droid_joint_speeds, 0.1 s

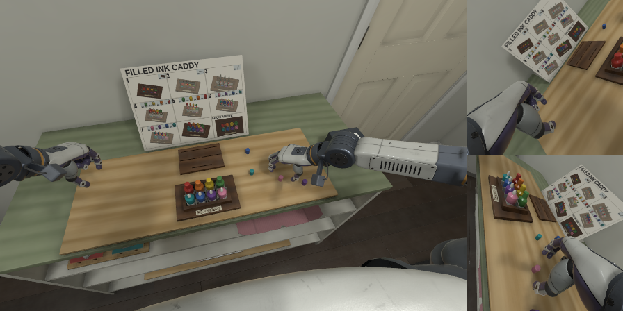R joints 49 73 -81 114 66 -27 -1, 455 -260 852, 5 4 -100, 71 70 7, 60, tips 15 9 124, 24 84 126, 6 84 125, -10 40 66, -22 39 59. L joints 63 75 -75 118 64 -48 24, 501 292 965, 0 0 -100, -91 42 0, 25, tips 15 -19 125, 15 -74 125, 6 -43 74, -10 -40 66, -22 -39 59. Torso joints 745. Base. Camera 122 -16 1448, 59 -13 -80, -22 -98 0

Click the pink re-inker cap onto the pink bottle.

[0.06, -0.08, -0.21, -0.08, -0.18, 0.10, 0.20, 0.58, 0.000, 0.023, 0.000, 0.000, -0.040, 0.001, 0.000, -0.042, 0.000, 0.000, 0.000, 0.000, 0.000, 0.000, 0.000, 0.01, 0.00, 0.01, 0.01, 0.01, -0.01, 0.00, 0.74, 0.000, 0.000, 0.000, 0.000, 0.000, 0.000, 0.000, 0.000, 0.000, 0.000, 0.000, 0.000, 0.000, 0.000, 0.000, -0.007, 0.000, 0.000, 0.00]
